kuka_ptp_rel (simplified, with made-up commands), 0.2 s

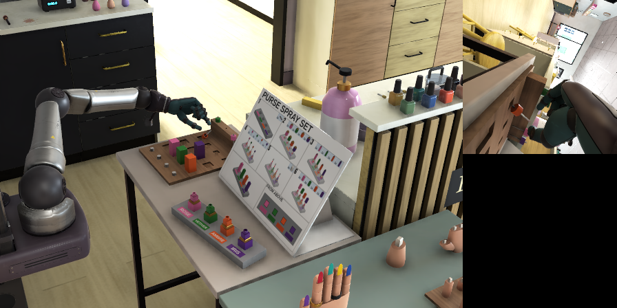R joints -72 78 -61 57 -19 48 20, 659 319 64, 36 -87 -35, 92 38 0, 19, tips 15 23 125, 15 70 126, 6 44 74, -10 40 66, -21 39 59. Torso joints 558. Base. Camera -84 -1344 1033, 39 76 -51, 89 -45 1

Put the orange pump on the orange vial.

PTP_REL {A1 0.15, A2 1.82, A3 0.06, A4 -0.51, A5 0.12, A6 0.13, A7 1.48}
GRIP(18.3)
